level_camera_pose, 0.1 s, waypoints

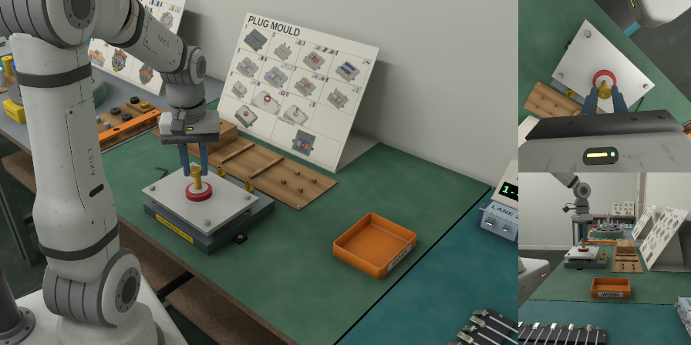R -152 605 912, 0 100 0, -100 0 -2, 25. Camera 729, -2 56 83, 100 4 0
R462651478500600500400500498025

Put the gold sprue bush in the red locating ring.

R462660478499600501400499498000
